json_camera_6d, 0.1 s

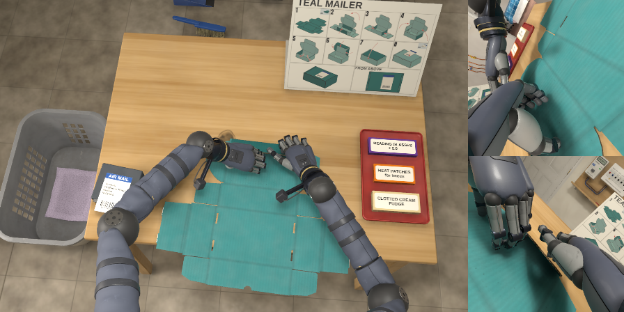R 162 17 1470, -9 11 99, -31 -95 8, 0, tips 65 95 80, 23 80 104, 5 84 111, -13 79 106, -32 69 91. L 29 30 1473, 11 11 99, -97 -22 13, 66, tips 12 -8 124, 20 -88 125, 4 -91 125, -12 -93 122, -28 -94 107. Base. Camera 2124, -1 -39 -92
{"right": {"position": [0.162, 0.017, 1.470], "rotation": [-0.945, 0.303, -0.123, -0.313, -0.946, 0.078], "gripper": 0.000, "thumb": [0.065, 0.095, 0.080], "index": [0.023, 0.080, 0.104], "middle": [0.005, 0.084, 0.111], "ring": [-0.013, 0.079, 0.106], "little": [-0.032, 0.069, 0.091]}, "left": {"position": [0.029, 0.030, 1.473], "rotation": [-0.228, 0.970, -0.085, -0.968, -0.216, 0.130], "gripper": 0.066, "thumb": [0.012, -0.008, 0.124], "index": [0.020, -0.088, 0.125], "middle": [0.004, -0.091, 0.125], "ring": [-0.012, -0.093, 0.122], "little": [-0.028, -0.094, 0.107]}, "base": [0.000, 0.000, 0.000]}

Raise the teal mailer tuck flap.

{"right": {"position": [0.162, 0.016, 1.474], "rotation": [-0.944, 0.305, -0.124, -0.316, -0.945, 0.085], "gripper": 0.000, "thumb": [0.065, 0.095, 0.080], "index": [0.024, 0.077, 0.104], "middle": [0.005, 0.084, 0.111], "ring": [-0.013, 0.079, 0.105], "little": [-0.031, 0.069, 0.091]}, "left": {"position": [0.027, 0.035, 1.487], "rotation": [-0.231, 0.968, -0.095, -0.967, -0.217, 0.137], "gripper": 0.073, "thumb": [0.015, -0.004, 0.124], "index": [0.021, -0.090, 0.125], "middle": [0.004, -0.091, 0.125], "ring": [-0.012, -0.093, 0.122], "little": [-0.028, -0.094, 0.108]}, "base": [0.000, 0.000, 0.000]}
